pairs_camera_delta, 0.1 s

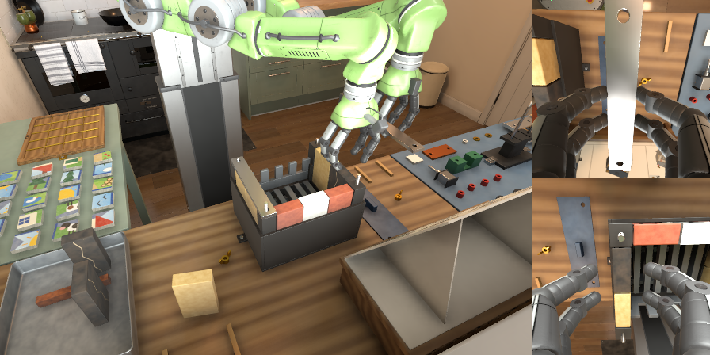R 184 -46 708, 1 77 64, -92 25 -29, 51, tips 18 -34 147, 18 33 147, -18 33 146, -18 -33 147. L 297 -124 758, 1 77 64, 92 -25 29, 26, tips 18 21 146, 18 -21 146, -18 -21 146, -18 21 146. Base. Camera 631, -1 -77 -64

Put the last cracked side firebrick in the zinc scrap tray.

R: position x=+0 y=+17 z=+14 grip=-18 thumb thumb_x=+0 thumb_y=+11 thumb_z=+0 index index_x=+0 index_y=-11 index_z=+0 middle middle_x=+0 middle_y=-11 middle_z=+0 ring ring_x=+0 ring_y=+11 ring_z=+0 | L: position x=+0 y=-1 z=-1 grip=-15 thumb thumb_x=+0 thumb_y=-17 thumb_z=-7 index index_x=+0 index_y=+26 index_z=-11 middle middle_x=+0 middle_y=+26 middle_z=-11 ring ring_x=+0 ring_y=-26 ring_z=-11 | base forward=+0 left=+0 turn_left=+0.0
